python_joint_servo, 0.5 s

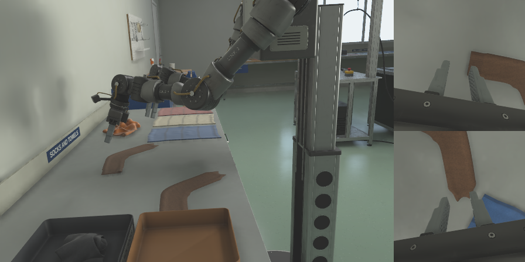R joints 24 -2 18 90 38 -105 -95, 564 -337 977, 27 25 -93, 68 -73 0, 35. L joints 38 -8 -32 63 5 -82 34, 671 44 983, 39 5 -92, 12 -99 0, 33. Torso joints 941. Base. Camera 338 1214 1321, 0 -96 -27, -100 1 -5
right.servo_j([0.423, -0.040, 0.310, 1.578, 0.657, -1.828, -1.658])
right.gripper.move(0.035)
left.servo_j([0.670, -0.141, -0.562, 1.102, 0.092, -1.428, 0.592])
left.gripper.move(0.033)
torso.move(0.941)
base.move(0.000, 0.000, 0.000)

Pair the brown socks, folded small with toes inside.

right.servo_j([0.450, -0.020, 0.240, 1.549, 0.654, -1.838, -1.594])
right.gripper.move(0.030)
left.servo_j([0.803, -0.294, -0.581, 0.787, 0.113, -1.311, 0.638])
left.gripper.move(0.030)
